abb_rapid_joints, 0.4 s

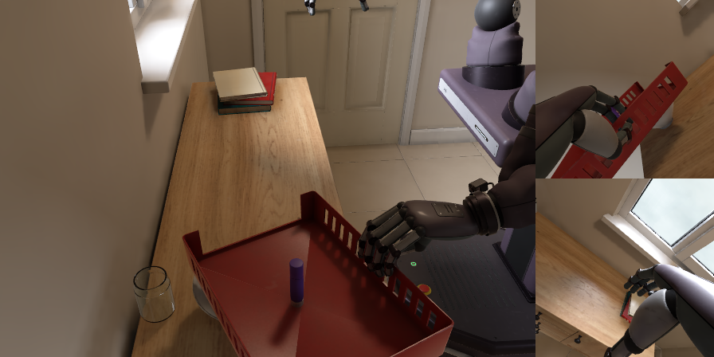R joints -39 3 -6 120 -52 45 61, 528 -80 357, 0 0 -100, 100 0 0, 114, tips 15 -24 137, 21 109 141, 4 109 141, -13 110 136, -28 111 118. L joints 44 24 -9 112 -65 -49 16, 561 609 152, 57 7 -82, -82 7 -56, 0, tips 21 -56 130, 25 -72 143, 4 -57 144, -13 -52 137, -29 -54 121. Torso joints 525. Camera 746 1143 694, -1 -82 -57, -100 4 -3
T_ROB_R: MoveAbsJ [-39.0,3.4,-5.7,119.7,-51.5,45.1,60.6], vmax, fine, tool0;
T_ROB_R: g_MoveTo 114.2;
T_ROB_R: Set_thumb [15.1,-24.4,137.4];
T_ROB_R: Set_index [21.1,109.2,140.6];
T_ROB_R: Set_middle [3.9,109.5,140.5];
T_ROB_R: Set_ring [-12.6,110.0,135.9];
T_ROB_R: Set_little [-28.1,111.1,118.2];
T_ROB_L: MoveAbsJ [44.3,23.7,-8.7,112.3,-65.5,-49.3,16.4], vmax, fine, tool0;
T_ROB_L: g_MoveTo 0.0;
T_ROB_L: Set_thumb [21.4,-56.2,130.2];
T_ROB_L: Set_index [25.1,-72.5,143.0];
T_ROB_L: Set_middle [4.2,-57.1,144.0];
T_ROB_L: Set_ring [-13.1,-52.2,137.0];
T_ROB_L: Set_little [-29.2,-54.2,121.5];
Set_torso [525.1];

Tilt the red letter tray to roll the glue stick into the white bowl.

T_ROB_R: MoveAbsJ [-39.0,3.3,-5.7,119.7,-51.5,45.1,60.5], vmax, fine, tool0;
T_ROB_L: MoveAbsJ [45.4,24.2,-11.8,102.5,-71.3,-44.4,18.7], vmax, fine, tool0;
T_ROB_L: Set_thumb [20.4,-75.2,118.2];
T_ROB_L: Set_index [24.0,-60.2,141.0];
T_ROB_L: Set_middle [4.7,-44.9,137.9];
T_ROB_L: Set_ring [-12.0,-46.2,134.2];
T_ROB_L: Set_little [-27.4,-52.0,120.1];
